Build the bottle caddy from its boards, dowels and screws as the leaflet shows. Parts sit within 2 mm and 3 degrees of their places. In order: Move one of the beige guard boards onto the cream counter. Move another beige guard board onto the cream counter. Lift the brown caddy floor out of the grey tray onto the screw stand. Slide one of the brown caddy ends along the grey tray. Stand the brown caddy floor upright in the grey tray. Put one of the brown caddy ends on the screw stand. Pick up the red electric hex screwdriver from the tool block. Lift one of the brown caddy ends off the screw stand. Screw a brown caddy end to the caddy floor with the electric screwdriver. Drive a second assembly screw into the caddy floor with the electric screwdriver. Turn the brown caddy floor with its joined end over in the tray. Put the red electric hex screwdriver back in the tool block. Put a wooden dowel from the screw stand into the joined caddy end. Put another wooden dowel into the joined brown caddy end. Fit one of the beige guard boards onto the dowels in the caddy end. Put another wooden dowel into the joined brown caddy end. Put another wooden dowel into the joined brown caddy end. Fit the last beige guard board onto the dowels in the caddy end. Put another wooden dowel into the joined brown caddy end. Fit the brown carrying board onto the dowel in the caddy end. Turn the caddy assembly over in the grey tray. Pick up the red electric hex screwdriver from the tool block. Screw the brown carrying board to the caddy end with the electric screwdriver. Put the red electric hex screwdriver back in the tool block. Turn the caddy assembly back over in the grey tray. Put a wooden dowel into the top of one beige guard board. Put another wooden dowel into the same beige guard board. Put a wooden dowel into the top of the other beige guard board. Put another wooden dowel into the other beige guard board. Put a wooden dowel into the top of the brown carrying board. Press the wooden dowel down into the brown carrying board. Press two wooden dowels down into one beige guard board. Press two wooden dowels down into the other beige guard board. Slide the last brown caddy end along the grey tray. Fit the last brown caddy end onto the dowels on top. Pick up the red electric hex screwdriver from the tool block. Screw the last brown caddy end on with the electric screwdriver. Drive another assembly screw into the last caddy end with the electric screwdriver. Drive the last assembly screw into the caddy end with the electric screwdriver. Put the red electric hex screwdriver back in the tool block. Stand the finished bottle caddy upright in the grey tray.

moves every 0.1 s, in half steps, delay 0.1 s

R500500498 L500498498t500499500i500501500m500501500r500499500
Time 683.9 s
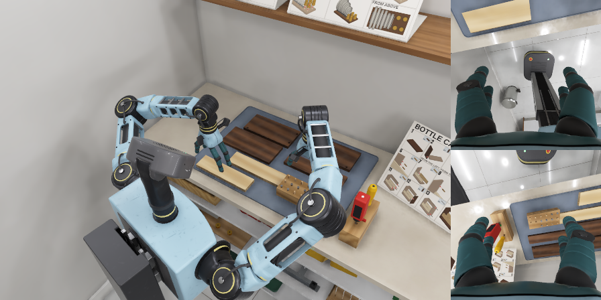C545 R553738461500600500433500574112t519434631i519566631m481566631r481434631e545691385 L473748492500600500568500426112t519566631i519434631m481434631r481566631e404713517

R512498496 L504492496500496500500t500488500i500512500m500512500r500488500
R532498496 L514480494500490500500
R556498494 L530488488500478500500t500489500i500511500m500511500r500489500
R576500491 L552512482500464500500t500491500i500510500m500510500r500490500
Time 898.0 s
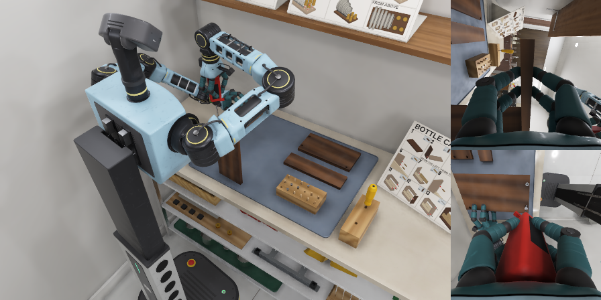C545 R478709535500600502440501420016t518484629i519516629m481519630r481482629e529668478 L503757571582494442502401512008t519512630i519488630m481488630r481512630e403711584

R500514496i505456462m506455465r506545464
Ri505456462m506455465r506545464
R500514498t500530482i500457467r500545466
R500514498 Li499543464m499544462r499456462
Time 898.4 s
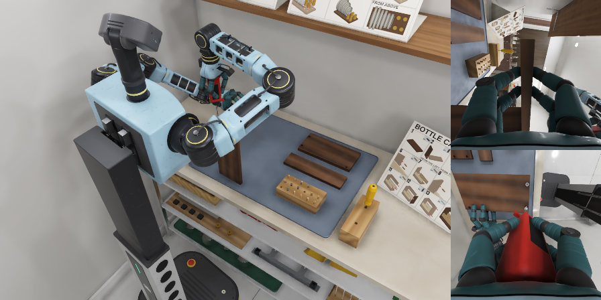C545 R478709534500600502441501420016t518484629i519516629m481519630r481482629e529668478 L503757571582494442502401512008t519512630i519488630m481488630r481512630e403711584

R502516498
hold
R502516498
hold
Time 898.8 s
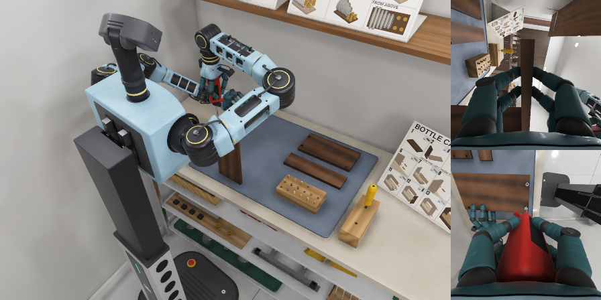C545 R478710534500600502441501419015t519484628i519516629m481518629r481482629e529669478 L503757571582494442502401512008t519512630i519488630m481488630r481512630e403711584

R500516498
hold
R500516498
hold
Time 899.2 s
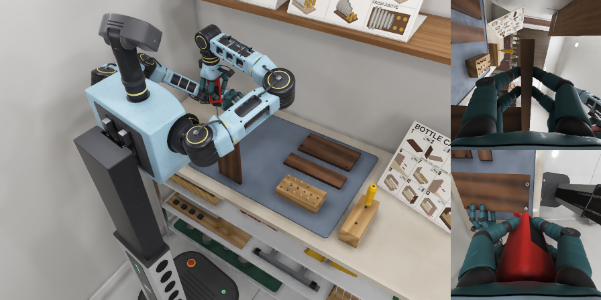C545 R478710535499600502441501419015t519484628i519516629m481518629r481482629e529669478 L503757571582494442502401512008t519512630i519488630m481488630r481512630e403711584

R502516498
hold
R502516498
R500516498
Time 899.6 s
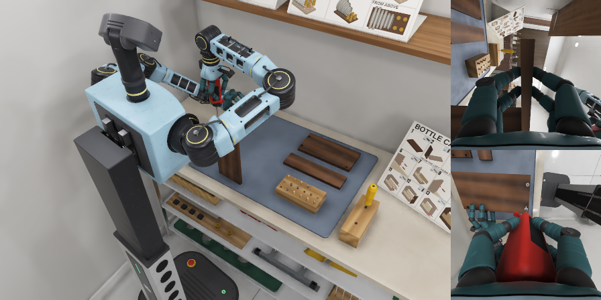C545 R478711535499600502441501419015t519484628i519516629m481518629r481482629e529669478 L503757571581494442502401512008t519513630i519488630m481488630r481512630e403711584

R500516498
hold
R500516498 Lt501470481i499543464m499544462r499457462
hold
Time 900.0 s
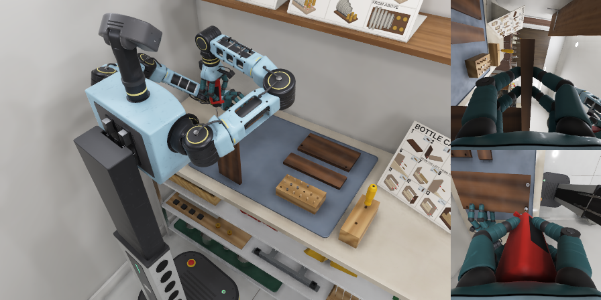C545 R478712535499600502441501419015t519484628i519516629m481518629r481482629e529670478 L503757571581494442502401512008t519513630i519488630m481488630r481512630e403711584

R502516498e500500500
hold
R502516498
hold
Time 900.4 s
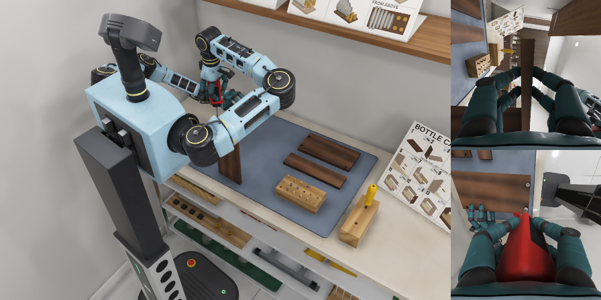C545 R478712535499600502441501419015t519484628i519516629m481518629r481482629e529669478 L503757571581494442502401512008t519513630i519488630m481488630r481512630e403711584

hold
hold
hold
hold
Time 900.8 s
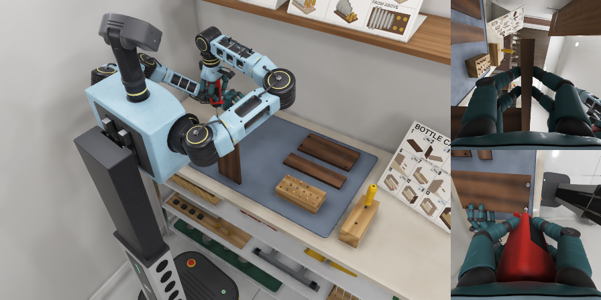C545 R478712535499600502442501419015t519484628i519516629m481519629r481482629e529669478 L503757571581494442502401512008t519513630i519488630m481488630r481512630e403711584

hold
hold
hold
hold
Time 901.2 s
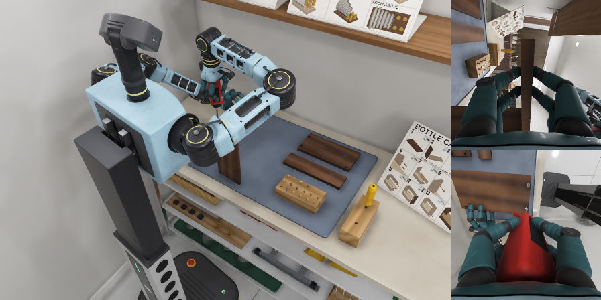C545 R478713535499600502442501419015t519484628i519516629m481519630r481482629e529669478 L503757571581494442502401512008t519513630i519488630m481488630r481512630e403711584

hold
hold
hold
hold
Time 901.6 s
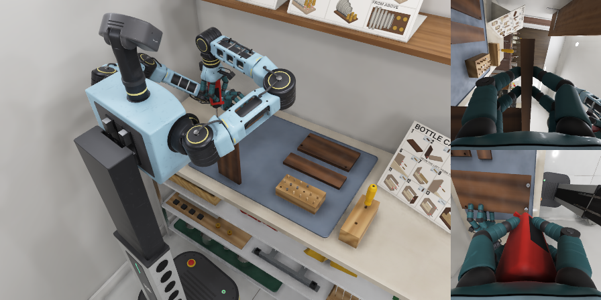C545 R478713535499600502442501419015t519484629i519516629m481519630r481482629e529669478 L503757571581494442502401512008t519513630i519488630m481488630r481512630e403711584

hold
hold
hold
hold
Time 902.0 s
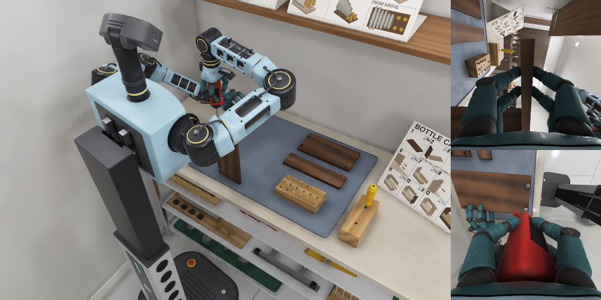C545 R478713535499600502442501419015t519484629i519516629m481519630r481482629e529669478 L503757571581494442502401512008t519513630i519488630m481488630r481512630e403711584

hold
hold
hold
hold
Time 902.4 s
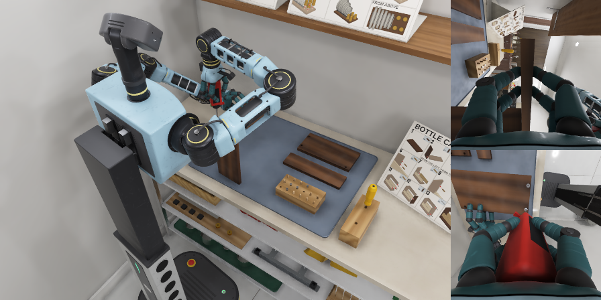C545 R478713535499600502442501419015t519484628i519516629m481519630r481482629e529670478 L503757571581494442502401512008t519513630i519488630m481488630r481512630e403711584

R500502496498506498500
hold
hold
R502502496
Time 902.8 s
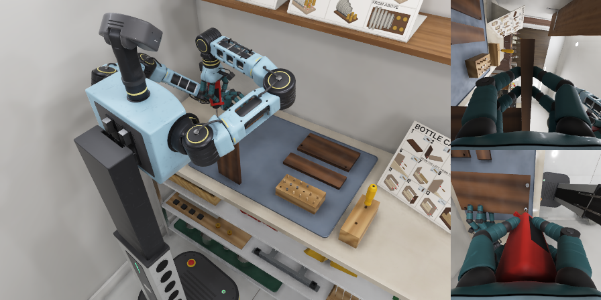C545 R478713535499600501441501419015t519484628i519516629m481518630r481482629e529670478 L503757571581494442502401512008t519513630i519488630m481488630r481512630e403710584

hold
hold
R502494496498494498500
R500488496498486498500
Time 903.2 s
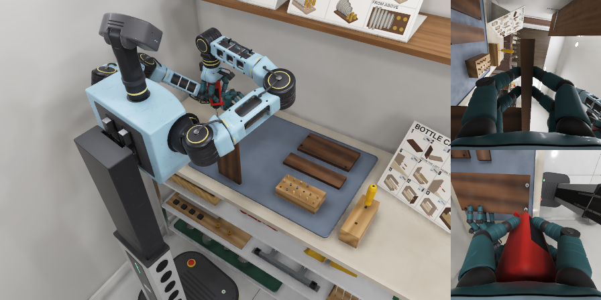C545 R478713535499600501441501419015t519485628i519516629m481518629r481482629e529669478 L503757571581494442502401512008t519513630i519488630m481488630r481512630e403710584

R500486496
R498486496
R500482494
R502476492 L498496496
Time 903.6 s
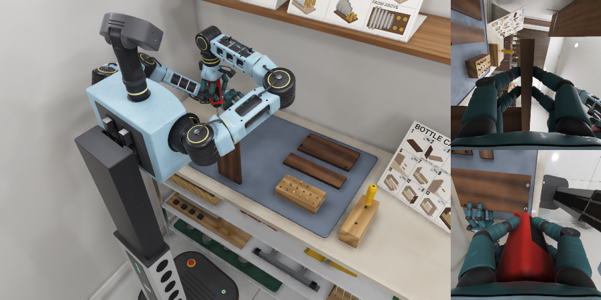C545 R478712535500600500446500416015t520485628i519516629m481518629r481482630e529669478 L503758572582494443502401513008t519513630i519488630m481488630r481512630e403710584

R514476482 L498490496502498498500
R528482472 L500484496506498496500
R540490462 L500478494508498492500
R544494456 L500476494510500490500
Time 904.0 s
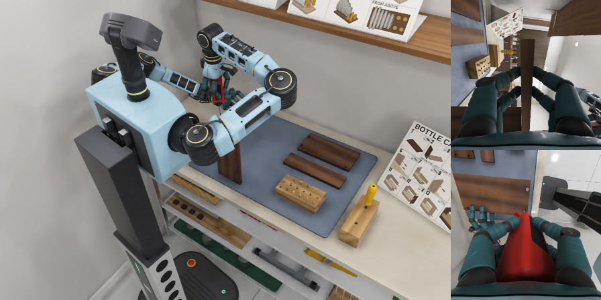C545 R481709532500600501446500416015t520485628i519516629m481518629r481482630e530668476 L503756572582494443500401510008t519513630i519488630m481488630r481512630e402710584

R544496454498500498500e526504452 L500476492510500490500
R540498458e522502454 L498474494510500492500e502484506
R530502468 L498474496510500492500e502482506
R520506478 L498474498510498490500e504482506
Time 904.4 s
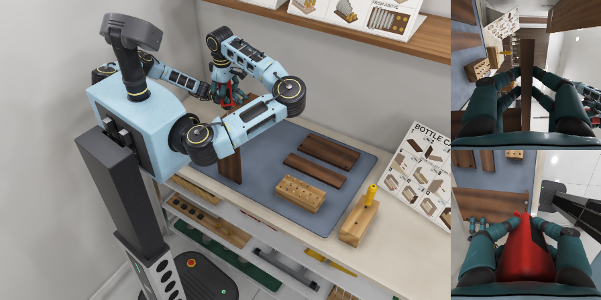C545 R489708525500600500446500416015t520485628i519516629m481518629r481482630e535669468 L503752571581494442495400503008t519513630i519488630m481488630r481512630e401708585

R510506488 L498476498510498490500t499469481i500544463m500544461e504486506
L498478496508500492500e500490504
L498484496
L498490496502500498500
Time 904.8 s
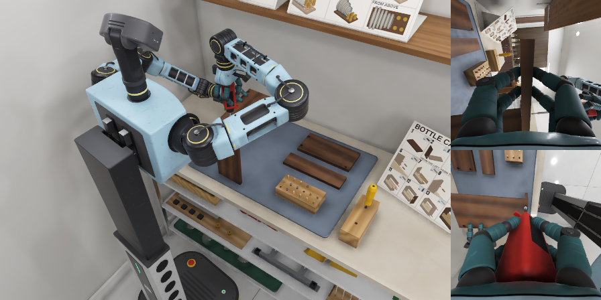C545 R491710524501600500446500416015t520485628i519516629m481518629r481482630e536670464 L503749571581493442490401497008t519513630i519488630m481488630r481512630e400704587

hold
hold
R498498496
Rt499528483i500457465m500455466
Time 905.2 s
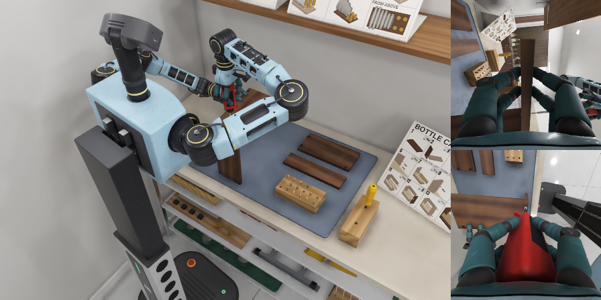C545 R491710524501600500446500416015t520485628i519516629m481518629r481482630e536670464 L503748571581493442489401496008t518513630i519488630m481488630r481512630e400704587

R498498496500498500500
hold
Lt500470481r500457463
hold
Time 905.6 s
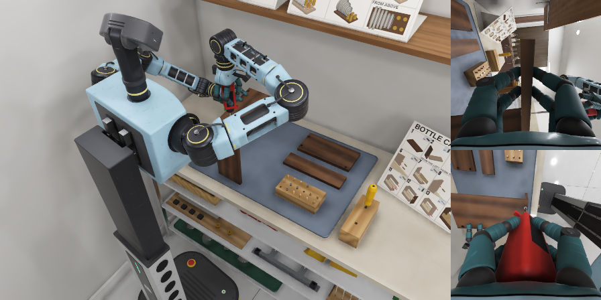C545 R491710524501600499446500416015t520485628i519516629m481518630r481482630e536670465 L503748571581493442489401496008t518513630i519488630m481488630r481512630e400704587

hold
hold
hold
hold
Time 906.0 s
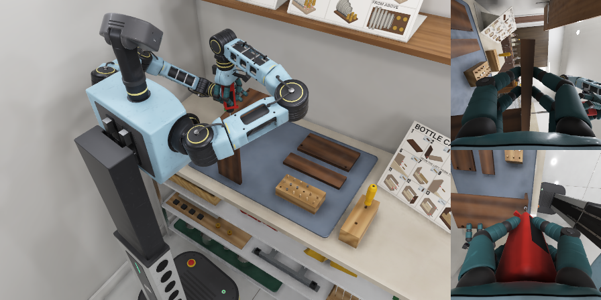C545 R491710524501600499446500416015t520485628i519516629m481518630r481482630e536670465 L503748571581493442489401496008t518513630i519488630m481488630r481512630e400704587

hold
hold
hold
R500500498502500502500
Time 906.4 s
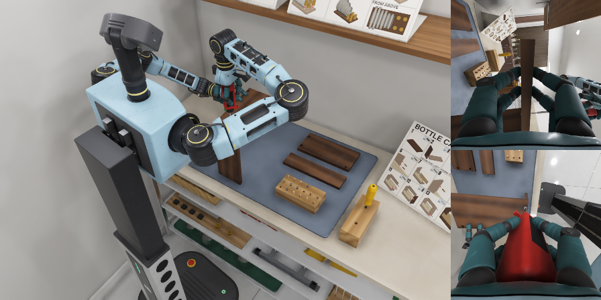C545 R491710524501600499446500416015t520485628i519516629m481518630r481482630e536670465 L503748571581493442489401496008t518513630i519488630m481488630r481512630e400704587

R502502498
R502506498502500504500
R502506496
R500506496
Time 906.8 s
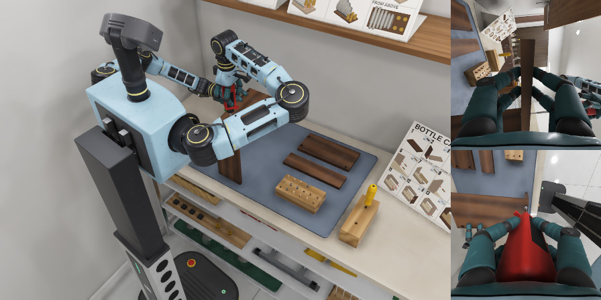C545 R491711524499600500446500416015t520485628i519516629m481518630r481482630e536671464 L503748571581493442489401496008t518513630i519488630m481488630r481512630e400704587

R500506496
R498506498
R498506498
R498508498
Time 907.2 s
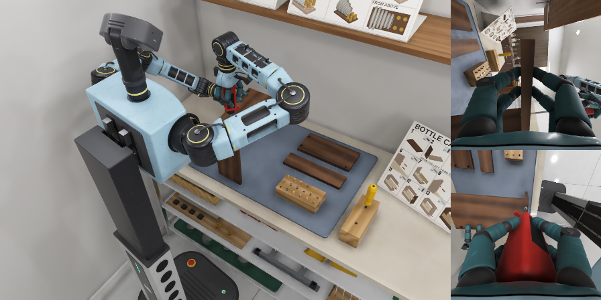C545 R491712524499600500446500416015t520485628i519516629m481518629r481482630e537672463 L503748571581493442489401496008t518513630i519488630m481488630r481512630e400704587

R498510496 L500498496
hold
R500510498
hold
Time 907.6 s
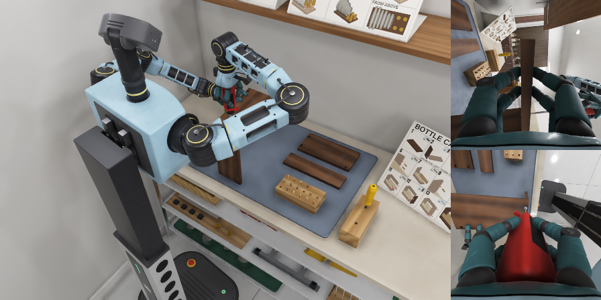C545 R491712524499600501446500416015t520485628i519516629m481518629r481482630e537672464 L503748571581493442489401496008t518513630i519488630m481488630r481512630e400704587

hold
hold
hold
hold
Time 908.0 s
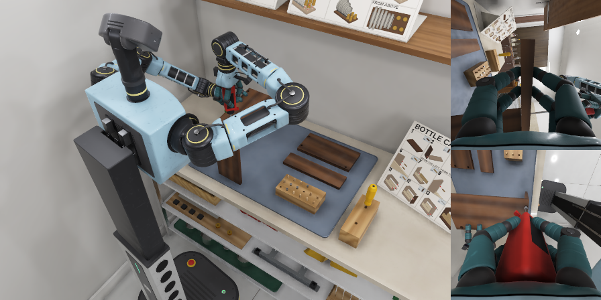C545 R491712524499600500446500416015t520485628i519516629m481518629r481482630e537672464 L503748571581493442489401496008t518513630i519488630m481488630r481512630e400704587

hold
hold
hold
hold
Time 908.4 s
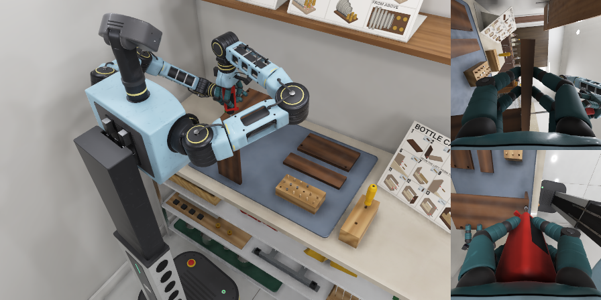C545 R491712524499600500446500416015t520485628i519516629m481518629r481482630e537672464 L503748571581493442489401496008t518513630i519488630m481488630r481512630e400704587

hold
Rt498527484i501456465m501455466r501545465
hold
hold
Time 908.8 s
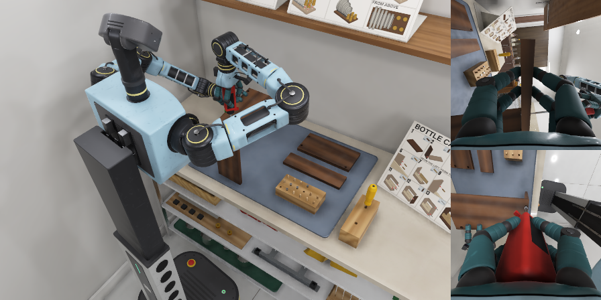C545 R491712524499600500446500416015t520485628i519516629m481518629r481482630e537672464 L503748571581493442489401496008t518513630i519488630m481488630r481512630e400704587

hold
hold
hold
R500512496
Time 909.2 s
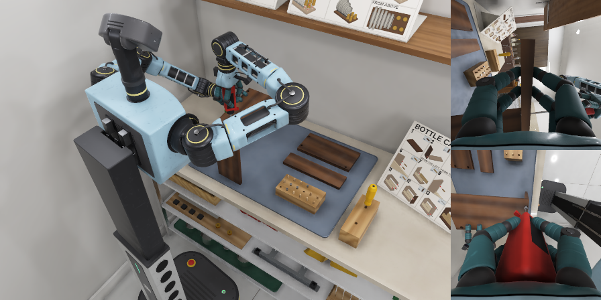C545 R491712524499600500446500416015t520485628i519516629m481518629r481482630e537672464 L503748571581493442489401496008t518513630i519488630m481488630r481512630e400704587

hold
hold
R500510498
hold
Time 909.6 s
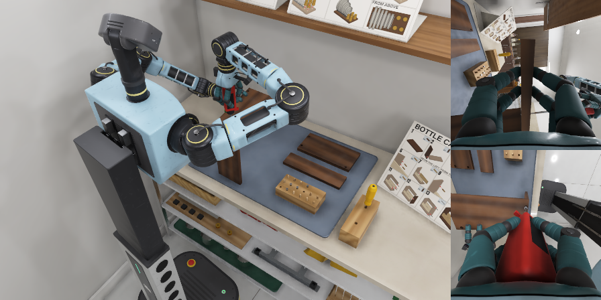C545 R491712524499600501446500416015t520485628i519516629m481518629r481482630e537672463 L503748571581493442489401496008t518513630i519488630m481488630r481512630e400704587

hold
hold
hold
hold
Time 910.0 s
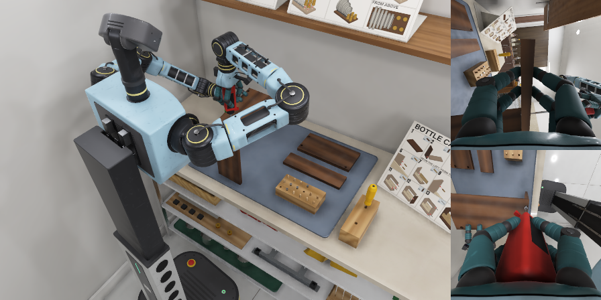C545 R491712524499600500446500416015t520485628i519516629m481518629r481482630e537672464 L503748571581493442489401496008t518513630i519488630m481488630r481512630e400704587

R500504496500500500500
R500500496500498500500
R500500498500478500500
R498500498500454500500
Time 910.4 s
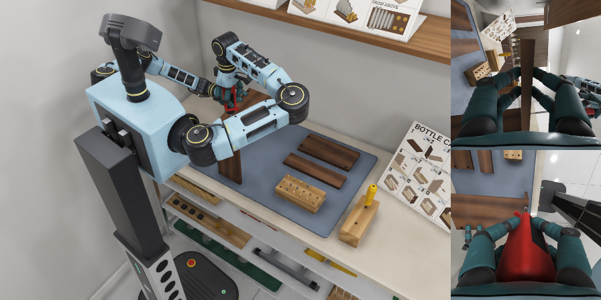C545 R491712524499600500446499416015t520485628i519516629m481518630r481482630e537672464 L503748571581493442489401496008t518513630i519488630m481488630r481512630e400704587

R498500498500436500500
R498500496502430500500
R498500496502428500500e500508504
R498500498502428500500
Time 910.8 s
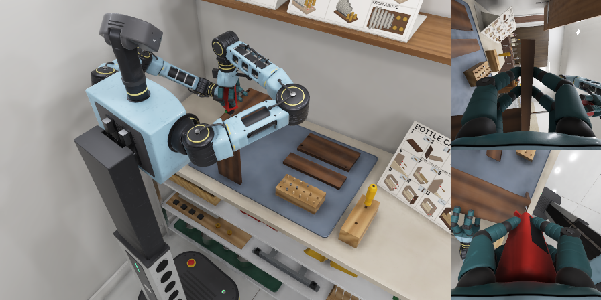C545 R491712524498600500479499402015t520485628i519516629m481518630r481482630e537674465 L503748571581493442489401496008t518513630i519488630m481488630r481512630e400704587

R498500498500428500500
R498500498500428500500
R498500498500430500500t498527485i501456465m501455466r501545465
R498498498502432500500i501456465m501455466r501545465e500506502
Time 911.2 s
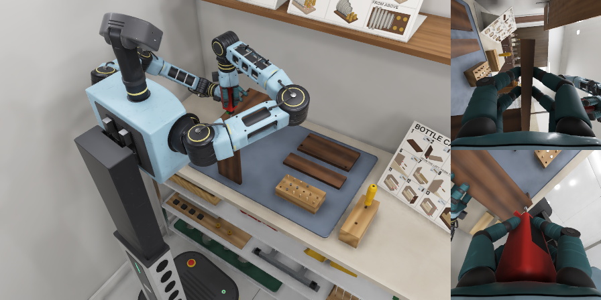C545 R491712524499600499522499402015t520485628i519516629m481518630r481482630e537675465 L503748571581493442489401496008t518513630i519488630m481488630r481512630e400704587

R496498496502438500500i501456465m501455466r501545465
R498498496502448500500i501456464m501455466r501545465
R494498496500456500500i501456464m501455466r501546464e494572530
R498498496500470502500i501456464m501455466r501546464e486606540 Lt501469481i499543463m499544460r499457463
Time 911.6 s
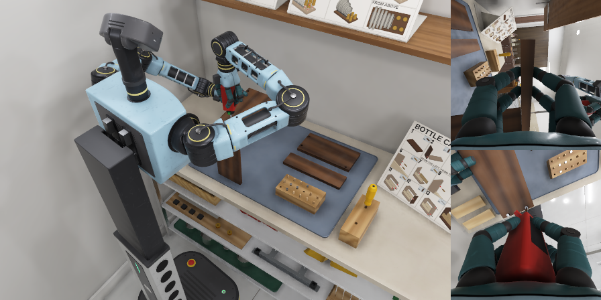C545 R491712524500600499553499415015t519485628i519516629m481518629r481482630e537676466 L503748571581493442489401496008t518513630i519488630m481488630r481512630e400704587

Ri501456464m501455466r501546464
Ri501457464m501456466r501546463
Ri501457464m501456466r501546463
Ri501457465m501456466r501546464
